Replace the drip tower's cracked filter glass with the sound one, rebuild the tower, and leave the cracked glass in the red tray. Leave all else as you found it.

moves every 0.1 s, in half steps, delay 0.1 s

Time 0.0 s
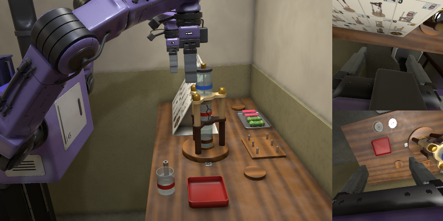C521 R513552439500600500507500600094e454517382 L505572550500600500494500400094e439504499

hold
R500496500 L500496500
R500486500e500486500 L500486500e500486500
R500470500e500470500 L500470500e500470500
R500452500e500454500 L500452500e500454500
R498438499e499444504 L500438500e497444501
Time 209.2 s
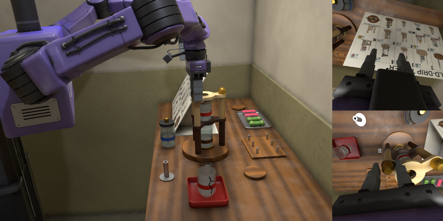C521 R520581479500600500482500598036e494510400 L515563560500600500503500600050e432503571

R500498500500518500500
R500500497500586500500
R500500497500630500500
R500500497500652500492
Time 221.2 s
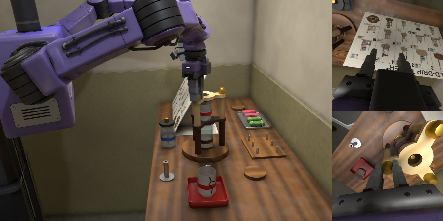C521 R520582479500600500563500578024e494511400 L515563560500600500503500600050e432503571

R498500499500656500500
R500500500500660500490
R500500500500660500500
R500500500500660500500
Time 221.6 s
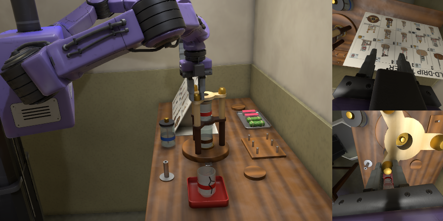C521 R520582479500600500600500506024e494512400 L515563560500600500503500600050e432503571

R500500500500660500500
R500500500500660500500
R500500500500660500500
R501500498500660500500
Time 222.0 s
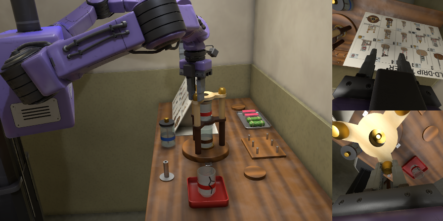C521 R520582479500600500570500429023e495513400 L515563560500600500503500600050e432503571

R501500498500660500500
R501500498500660500500
R501500498500660500500
R501500498500660500500
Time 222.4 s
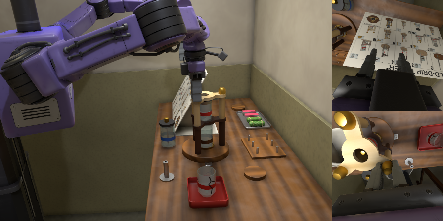C521 R520582479500600500493500400023e495514399 L515563560500600500503500600050e432503571

R501500498500660500500
R501500498500656500500
R501500498500636500500
R501500498500612500500
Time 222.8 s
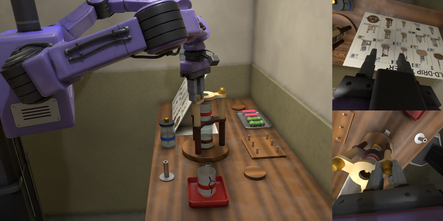C521 R520582479500600500421500439023e496515399 L515563560500600500503500600050e432503571

R501500498500586500500
R500500497500568500500
R500500497500556500500
R500500497500546500500
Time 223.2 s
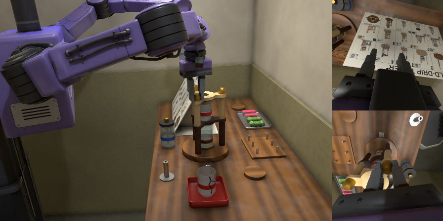C521 R520582479500600500402500482023e496516399 L515563560500600500503500600050e432503571

R500500497500532500500
hold
hold
hold
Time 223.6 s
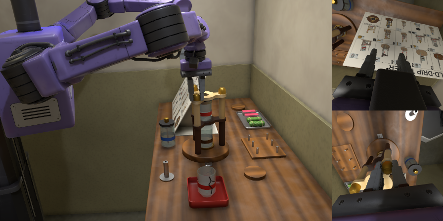C521 R520582479500600500400500497023e496517399 L515563560500600500503500600050e432503571

hold
hold
R500500497500504500519
hold
R500500497500502500500
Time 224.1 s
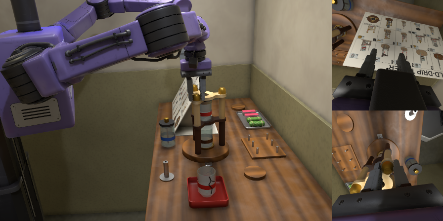C521 R520582479500600500400500499042e496517399 L515563560500600500503500600050e432503571

hold
L497500490500504503500
L491500473501512506500
R500490500 L479500441502526514500
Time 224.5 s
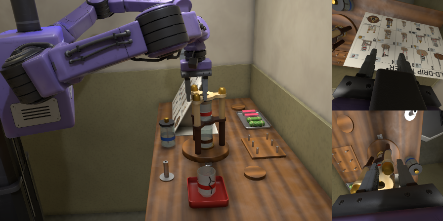C521 R520582478500600500400500499042e496517399 L515563559500600500504500600050e432503571

R500472500 L465498408504542521500
R498448486 L455498377506556528500
R494428462 L447498359508566532500
R487426422 L443504348513574535500
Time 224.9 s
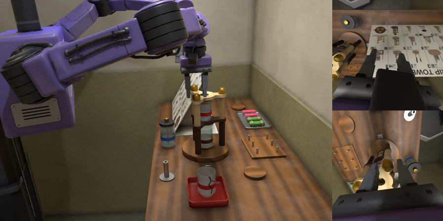C521 R520577478500600500400500499042e495515398 L510563546489599504526499597050e435500567

R479438376 L441514344518578536500
R475454339 L445534349523582535534
R471466318 L449560360527584534500
R470472316 L457590379530584530500
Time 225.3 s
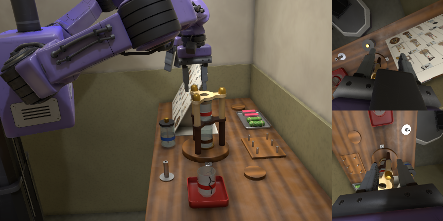C521 R517568460501600500400501499042e491511383 L502565522476595521563499577071e442496554

R468476322 L464614399532580527500
R473480345 L471632417533578523500
R477484376 L476642426534576518500
R485490415 L482642431533574513500
